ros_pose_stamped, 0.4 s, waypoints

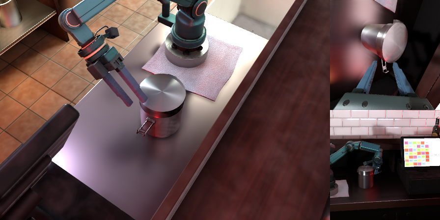R 340 40 148, 0 70 -72, -15 71 69, 46. Camera 680 324 766, -48 -28 -83, -54 84 3
pose: {position: {x: 0.3405, y: 0.0400, z: 0.1478}, orientation: {x: -0.070, y: 0.924, z: 0.374, w: 0.026}}
gripper: {position: 0.0465}

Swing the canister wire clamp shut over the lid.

pose: {position: {x: 0.3958, y: 0.0909, z: 0.1176}, orientation: {x: 0.002, y: 0.892, z: 0.441, w: 0.097}}
